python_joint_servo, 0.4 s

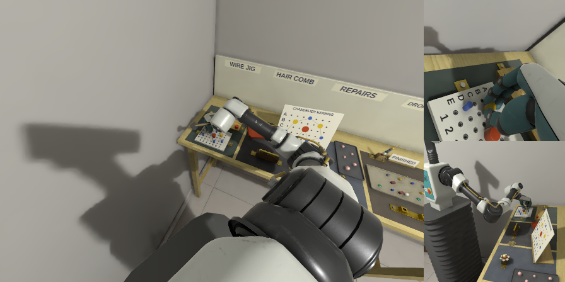R joints 5 55 107 -153 68 -136, 473 -395 881, 13 -6 -99, 89 -44 15, 4, tips 15 38 123, 24 57 125, 5 58 124, -10 43 56, -22 42 51. Torso joints 340. Base. Head -40 49. Camera 69 -55 1436, 47 -42 -77, -64 -76 2
arm.servo_j([0.083, 0.961, 1.876, -2.674, 1.182, -2.381])
arm.gripper.move(0.004)
arm.move_thumb(0.015, 0.038, 0.123)
arm.move_index(0.024, 0.057, 0.125)
arm.move_middle(0.005, 0.058, 0.124)
arm.move_ring(-0.010, 0.043, 0.056)
arm.move_little(-0.022, 0.042, 0.051)
torso.move(0.340)
base.move(0.000, 0.000, 0.000)
head.move(-0.701, 0.849)

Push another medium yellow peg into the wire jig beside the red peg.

arm.servo_j([0.073, 0.947, 1.861, -2.686, 1.166, -2.388])
arm.gripper.move(0.000)
arm.move_thumb(0.018, 0.054, 0.117)
arm.move_index(0.022, 0.047, 0.122)
arm.move_middle(0.005, 0.051, 0.122)
arm.move_ring(-0.011, 0.043, 0.056)
